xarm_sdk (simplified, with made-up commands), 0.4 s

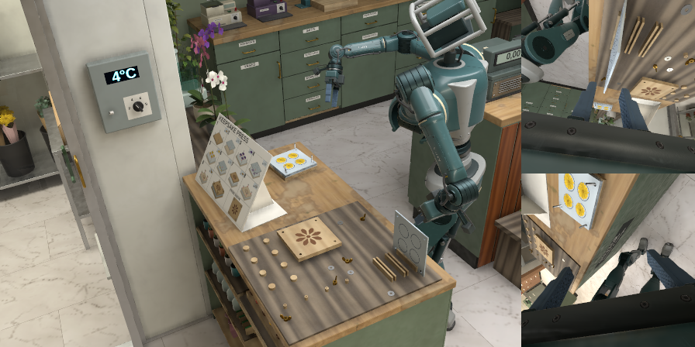R 526 -93 1069, -16 55 -82, 19 -80 -57, 110. L -91 496 1079, 50 -33 -80, 53 85 -1, 35. Base. Camera -448 1700 2034, 52 -67 -54, -82 -57 -9
right.set_servo_cartesian([526.1, -93.1, 1069.4, -145.0, 1.6, 14.4])
right.set_gripper_position(850)
left.set_servo_cartesian([-91.3, 496.4, 1079.4, -179.0, 36.9, 148.5])
left.set_gripper_position(271)
base.move(0.0, 0.0, 0.0)

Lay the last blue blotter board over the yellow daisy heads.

right.set_servo_cartesian([525.8, -93.3, 1069.4, -145.1, 1.5, 14.4])
left.set_servo_cartesian([-92.0, 494.7, 1059.9, -180.2, 34.5, 149.0])
base.move(-0.1, -0.2, 0.0)
